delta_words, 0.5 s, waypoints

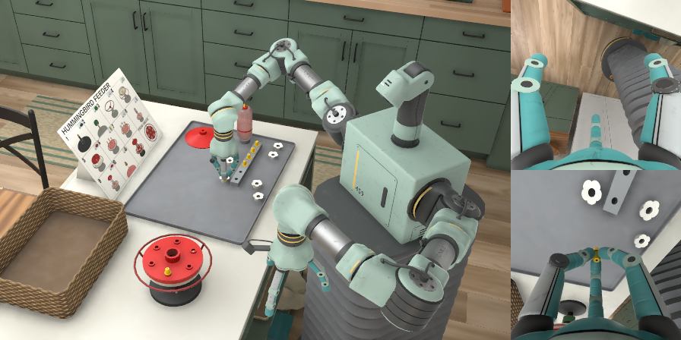R -86 1259 1545, 0 100 0, 86 0 -51, 7, tips 0 -10 147, 10 6 147, -11 6 146. L 85 1038 886, 0 100 0, -47 0 88, 142, tips 0 82 147, 71 -41 147, -71 -41 147. Base. Camera 1362, 1 63 78, 100 -1 0

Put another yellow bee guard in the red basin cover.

R left 84 up 52 near 193 tipaway 0 close 7t500506497i491495495m507496496 L right 0 tipaway 0 B500500500
